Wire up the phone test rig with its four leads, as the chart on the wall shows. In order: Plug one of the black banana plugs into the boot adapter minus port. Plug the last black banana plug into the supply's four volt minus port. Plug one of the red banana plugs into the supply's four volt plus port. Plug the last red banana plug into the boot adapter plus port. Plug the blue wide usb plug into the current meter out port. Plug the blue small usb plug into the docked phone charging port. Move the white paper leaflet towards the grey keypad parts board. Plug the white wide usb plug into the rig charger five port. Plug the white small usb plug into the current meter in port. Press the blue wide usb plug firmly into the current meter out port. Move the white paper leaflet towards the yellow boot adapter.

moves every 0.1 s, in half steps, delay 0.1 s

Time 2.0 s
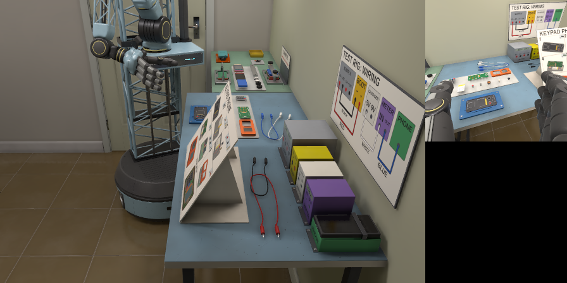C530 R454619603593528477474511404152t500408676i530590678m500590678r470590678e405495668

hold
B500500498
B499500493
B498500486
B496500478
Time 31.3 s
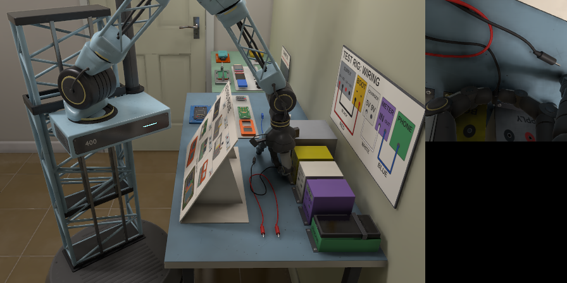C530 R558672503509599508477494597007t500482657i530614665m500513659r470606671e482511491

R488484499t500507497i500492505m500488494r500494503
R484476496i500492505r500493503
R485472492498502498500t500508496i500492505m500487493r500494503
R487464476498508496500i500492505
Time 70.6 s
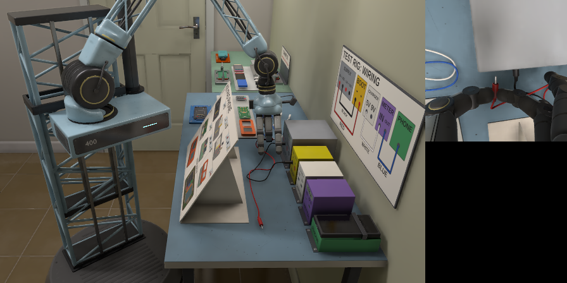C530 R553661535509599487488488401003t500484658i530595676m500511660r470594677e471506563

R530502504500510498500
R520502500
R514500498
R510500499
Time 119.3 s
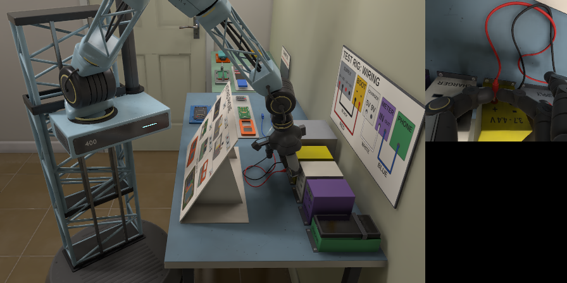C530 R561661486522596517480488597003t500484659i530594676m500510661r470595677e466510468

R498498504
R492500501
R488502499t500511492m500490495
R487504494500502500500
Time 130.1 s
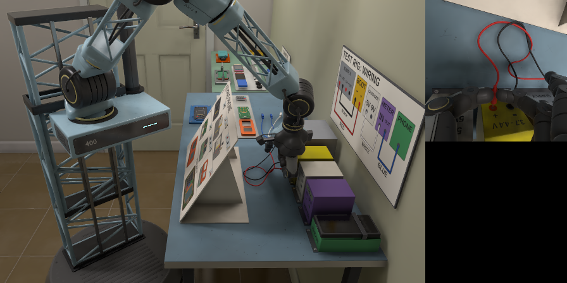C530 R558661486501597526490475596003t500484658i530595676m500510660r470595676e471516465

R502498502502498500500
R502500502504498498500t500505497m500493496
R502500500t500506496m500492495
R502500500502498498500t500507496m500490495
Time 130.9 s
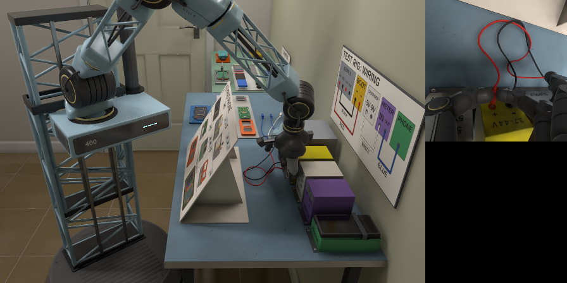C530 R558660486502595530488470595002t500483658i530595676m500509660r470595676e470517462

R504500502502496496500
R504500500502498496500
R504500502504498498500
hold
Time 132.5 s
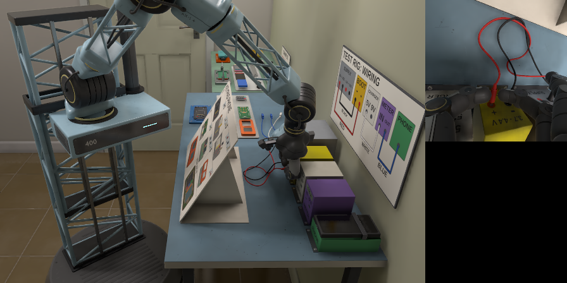C530 R559660487503594533485468593012t500479659i530600674m500514660r470599674e470519459

R498500500t500502499i500516489r500516489
R492500499496502498500i500513490r500514489
R486500500493504495500i500509492r500511491
R482500502493504493500t500501500i500506495r500507494
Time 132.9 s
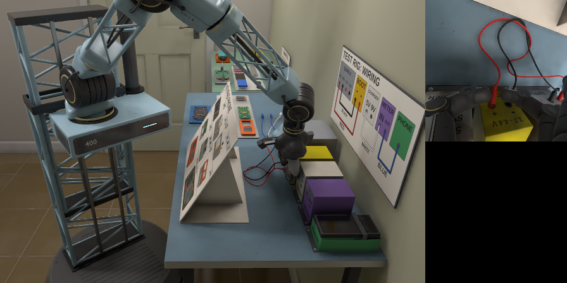C530 R559661487504595532486469594014t500480658i530620661m500517660r470619661e470518459

R484500502493504493500
R488502501493504493500r500502499
R492502503493504495500
R494502501493504495500
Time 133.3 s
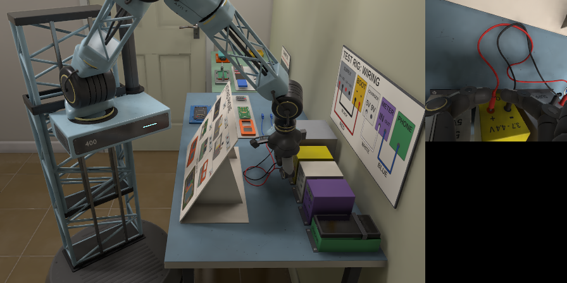C530 R556661487509596527487475596013t500481658i530624657m500517660r470625656e467514463

R498504500493504495500
R498504500493504495500
R498504500495502495500
R498502500497502496500
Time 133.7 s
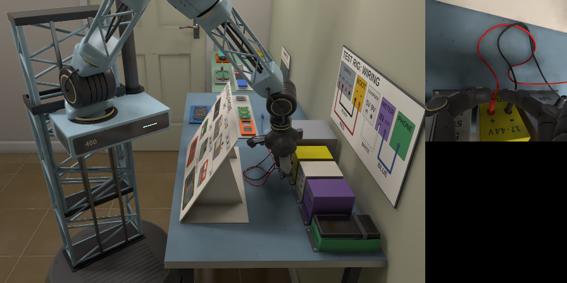C530 R555662487512597522489479597013t500481658i530624657m500517660r470625657e466511467

hold
hold
Rt500502500m500498499
Rt500505500m500495500
Rm500495500
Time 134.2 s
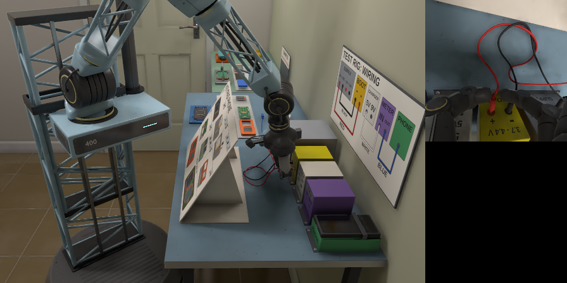C530 R555662487515597520489481598013t500481658i530624657m500517660r470625657e466510468

Rt500504500m500495500
Rt500504500m500495500
Rt500504500m500495500
Rt500499500m500495500
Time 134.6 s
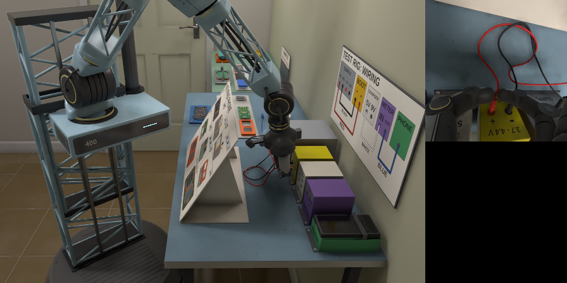C530 R555662487515597520489481598003t500485658i530624657m500511660r470625657e466510468

Rm500494499
R502500500m500493499
R506496501t500502499m500497498
R512494501t500505498i500496503m500494496r500498502
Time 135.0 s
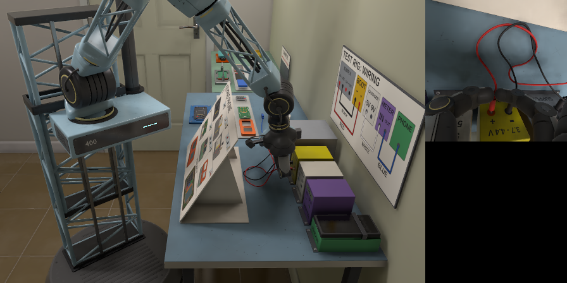C530 R555662487515597520489481598000t500484658i530624657m500508661r470625657e466510468

R516492502i500494505r500496504
R518494502t500505498i500492506m500494496r500495505
R520494502t500506498i500493506m500493496r500494505
R524494503t500506497i500492506m500493495r500495504e515502512
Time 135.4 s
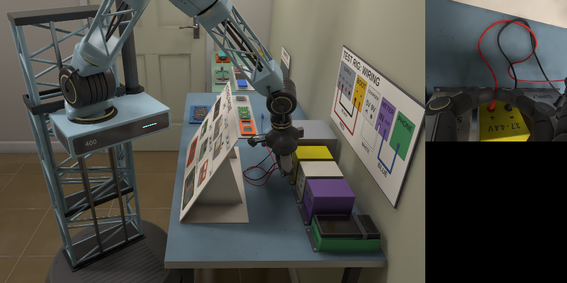C530 R557661487514597521490481598000t500485658i530619662m500507661r470621660e467510468

R524498503i500492505m500492495r500495504e515504512
R528496503t500507496i500493504m500491494r500497502e513506508
Ri500493504m500490494r500498501e510508501
R528496503t500508496i500493504m500489494r500498501
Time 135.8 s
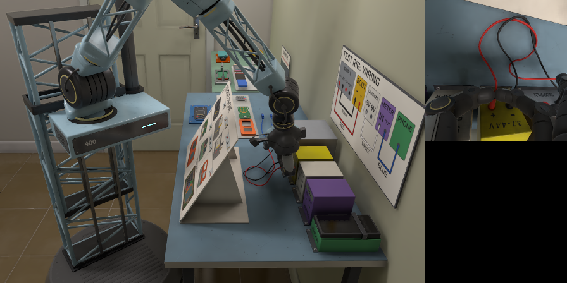C530 R558661487513597521490481598000t500486658i530609668m500507660r470613667e468511469

Ri500493504m500489493
Ri500493504m500488493r500501499
R528496505498498498500i500493504
R528496503i500494503r500503498
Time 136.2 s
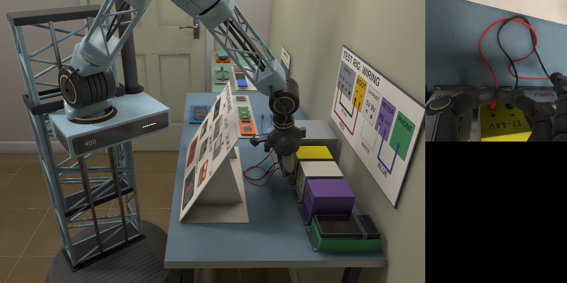C530 R558661487513597521491481598000t500486658i530603672m500507660r470606671e468511469

hold
R520496502i500497501r500504498
R506498501
R498498500t500507496i500502499m500490494r500504497
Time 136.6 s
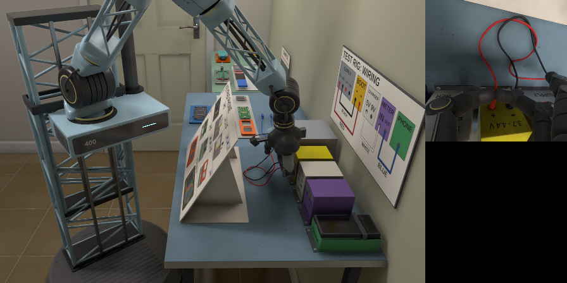C530 R558661487513597520491481598000t500486658i530596676m500507660r470606672e468510470

R496498502t500502497i500513493m500498496r500508494
R496492502t500497499i500519489m500507499r500514489
R494486501t500495500i500523486m500510500r500515488
R490468499498502498500t500501500i500519487m500505501r500511491
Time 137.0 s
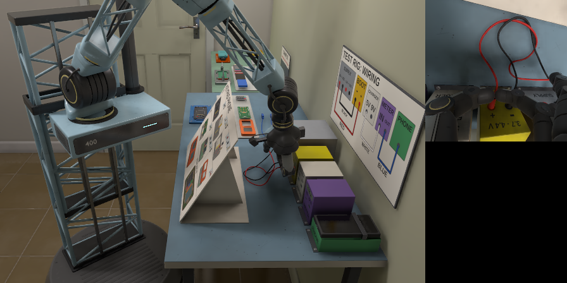C530 R558661487514597520490481598000t500485658i530602673m500508660r470611668e467510470

R486444498497504496500t500498500m500504501
R487422506497512494500i500505496
R491410523495526491500
R495424554497536492500t500499500m500501500
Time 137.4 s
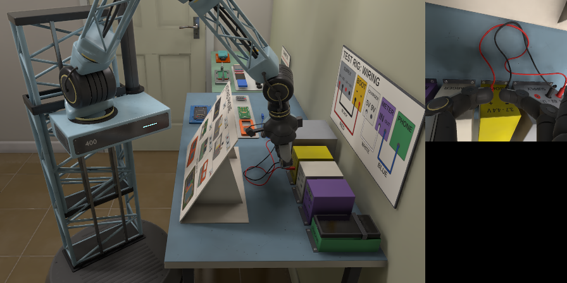C530 R555650487517597518493483598009t500483658i530624658m500515660r470624657e460503474

R495458590501538494500
R492490612506536499500i500502498
R494500618510534503500
R494498620511534505500
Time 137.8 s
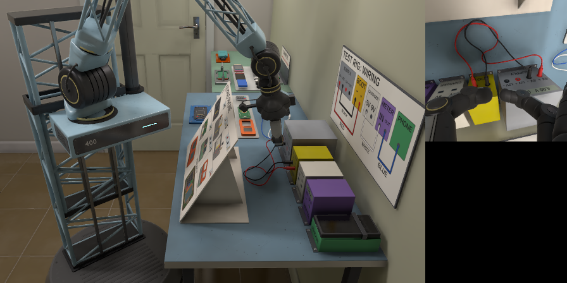C530 R554641502525596512517483597011t500482658i530623659m500516660r470624657e454493491

R492500620511534507500
R492500618511534505500
R492498612510532501500
R494498602508530497500
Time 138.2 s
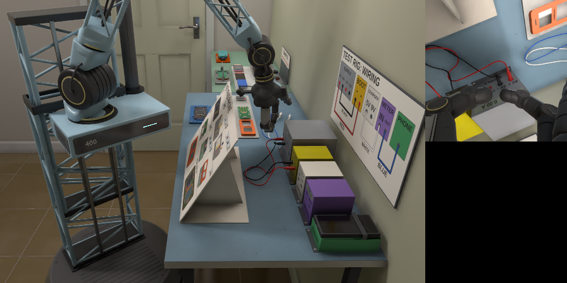C530 R553641526524596514541477588011t500482658i530623659m500516660r470624657e456491505

R495500594509528491500
R495500588510526487500
R494498580510522485500
R496498566510518487500e492494533
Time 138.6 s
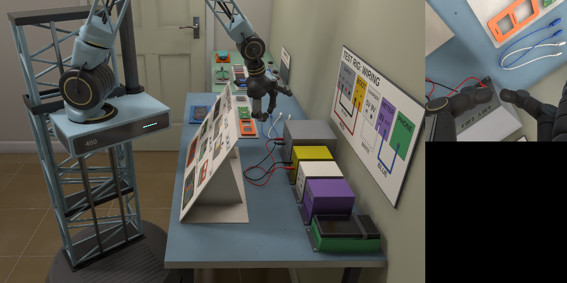C530 R553640546532594514557470577011t500482658i530623659m500516660r470624657e455489517

R497500556510516487500e493496523
R496500548511514489500e493498527
R496500552511514489500e491498541
R496498570513518492500e494500548
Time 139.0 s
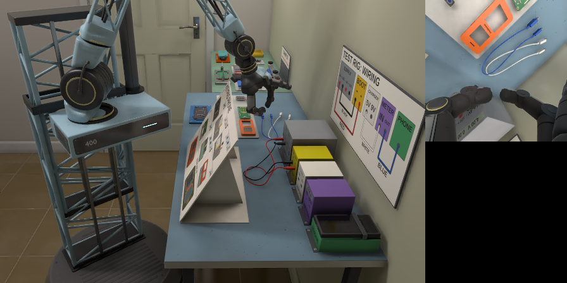C530 R552640557541590515562461568011t500482658i530623659m500516660r470624657e453488524

R495500592519524496500e499502554
R494500616523528509500e510508550
R492500630523532525500e525516541
R495506624517534540500
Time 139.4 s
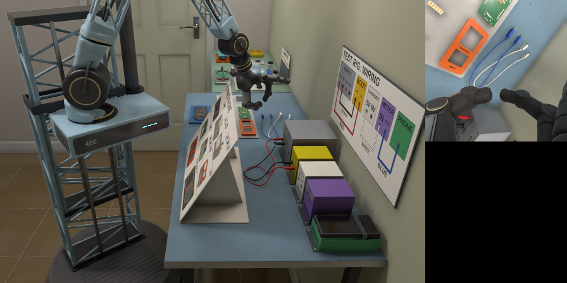C530 R552640575545587519571452552011t500482658i530623659m500516660r470624657e454489534

R494518614510534550500
R496544600504536551500
R497574578498540548500
R497584544495536538500
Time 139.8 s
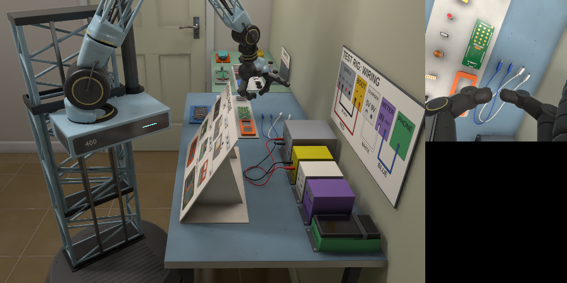C530 R550643596525595518590470531011t500482658i530623659m500516660r470624657e464496544

R500572518497526526500
R500542502499514512500
R500518496500506504500
hold
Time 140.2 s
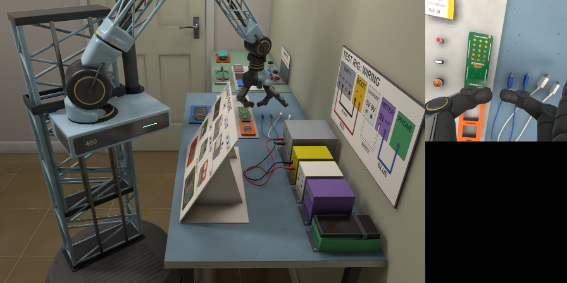C530 R549658604505599512599494510011t500482658i530623659m500516660r470624657e477507553

hold
hold
hold
R502516500500504502500
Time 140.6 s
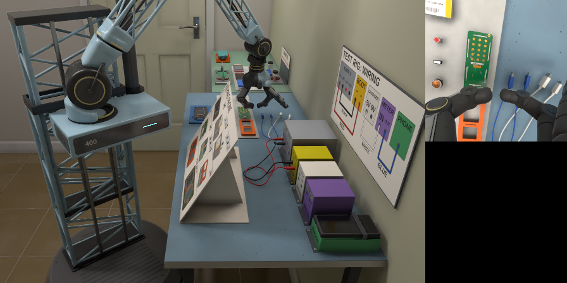C530 R549659604504599512599495509011t500482658i530623659m500516660r470624657e477507553

R506536501500510504500
R510550499500512504500
R510546499500512502500
R514530498
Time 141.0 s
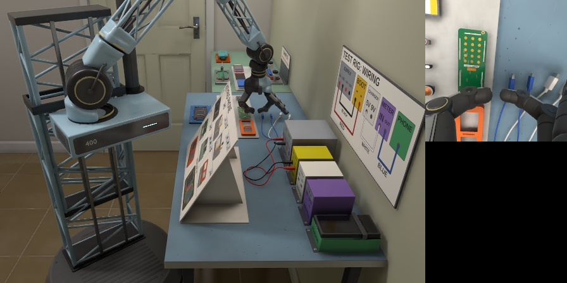C530 R551666604502599512600497503011t500482658i530623659m500516660r470624657e481511555

R520518500502504500500
R524510499
R522510499500500500500m500503502
R522512499m500506504
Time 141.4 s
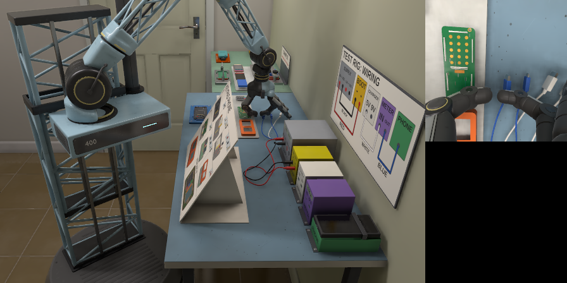C530 R555669604503599512600497500006t500482658i530623659m500511656r470624657e485515555

R520514498m500508506
R518514498500500498500
R516504500501500494500m500503502
R514502500501500494500m500504503
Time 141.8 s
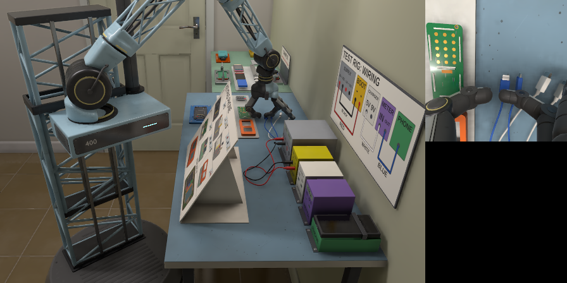C530 R559671604504599512600496500009t500482658i530623659m500514658r470624657e487517556

R514504500500500496500m500504503
R514504500m500505504
R514504500500500496500
R516504500m500506505
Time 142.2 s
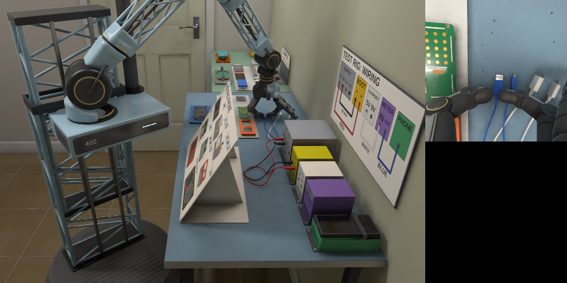C530 R561671604506599512600494500009t500482658i530623659m500514658r470624657e488518556

R514504500m500507505
R510504499498500498500i500502498m500503504
Rm500496501
Rm500493499
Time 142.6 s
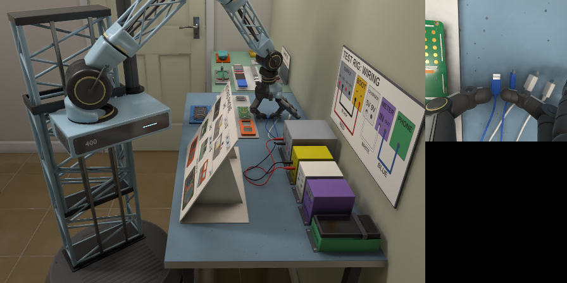C530 R564672603508599512600492500013t500481658i530622659m500517662r470624657e488519557

Rt500501500m500497498
Rt500504498i500501499m500495496r500498502
Rt500505498i500499501m500494496r500494505
Ri500497502r500493506
